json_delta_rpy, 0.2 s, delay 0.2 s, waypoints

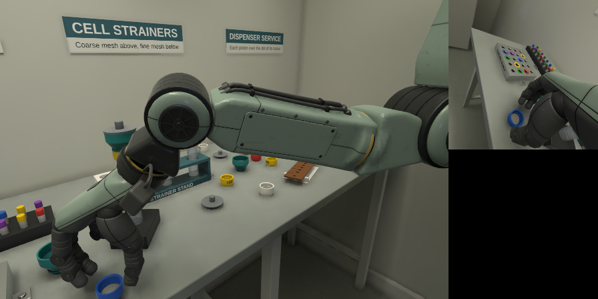R 127 564 43, 0 0 -100, 36 93 0, 51, tips 19 21 148, 31 91 150, 8 91 150, -14 48 80. Base. Camera -181 452 320, 92 -20 -33, -22 -98 -3

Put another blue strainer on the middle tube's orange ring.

{"arm": {"position": {"x": -0.9, "y": -0.3, "z": -14.1}, "grip": 0.29, "thumb": {"thumb_x": 0.0, "thumb_y": 11.0, "thumb_z": 0.0}, "index": {"index_x": 0.0, "index_y": -10.0, "index_z": 0.0}, "middle": {"middle_x": 0.0, "middle_y": -10.0, "middle_z": 0.0}, "ring": {"ring_x": 0.0, "ring_y": 0.1, "ring_z": -0.2}}}
